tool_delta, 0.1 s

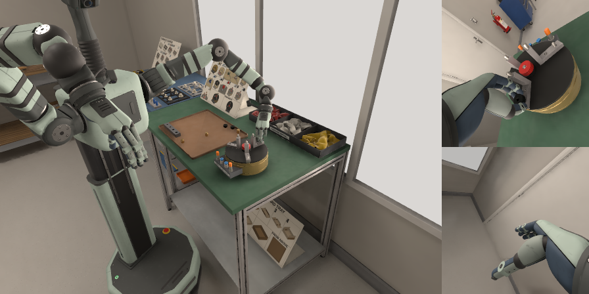R -215 304 475, 0 100 0, 81 0 -59, 81, tips 13 -10 103, 18 89 104, 3 89 105, -11 90 102. L 128 653 1062, -1 100 -1, 28 1 96, 16, tips 12 -25 104, 21 -52 105, 5 -56 105, -9 -36 47. Base. Camera 762, -4 54 84, 100 7 0

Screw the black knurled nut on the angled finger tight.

R500501500 L496502500499500493501t501500500i500499500m500499500r500500501 B500500500
